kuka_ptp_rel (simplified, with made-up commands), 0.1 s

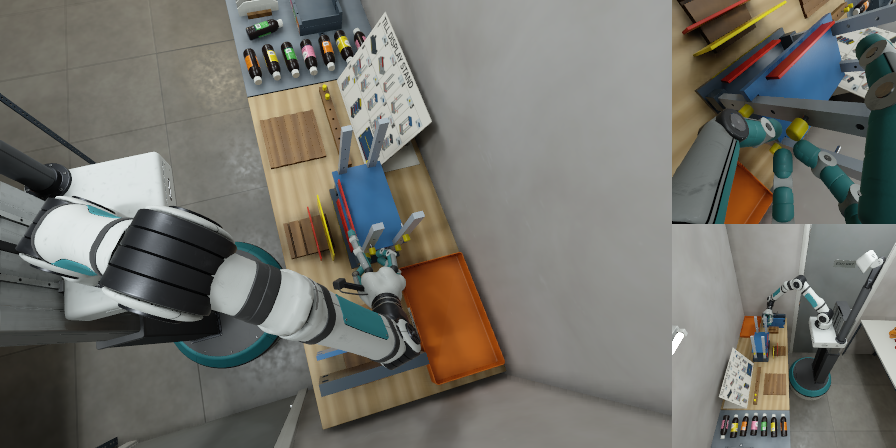R joints 32 47 93 49 69 -69, 591 -128 247, 17 72 -67, 97 1 26, 17, tips 0 -17 145, 90 -29 144, 9 14 144, -10 12 146, -91 -30 144. Torso joints 838. Base. Camera 433 -253 1026, 11 29 -95, 96 -26 3

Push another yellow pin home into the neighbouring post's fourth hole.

PTP_REL {A1 0.06, A2 0.05, A3 -0.10, A4 -0.05, A5 0.06, A6 0.01}
GRIP(19.0)
SET_thumb({thumb_x 0.0, thumb_y -0.4, thumb_z 1.2})
SET_index({index_x 5.8, index_y -2.0, index_z -3.4})
SET_middle({middle_x 0.3, middle_y 0.4, middle_z 1.0})
SET_ring({ring_x -0.3, ring_y 1.2, ring_z 1.0})
SET_little({little_x -6.7, little_y -1.8, little_z -4.4})
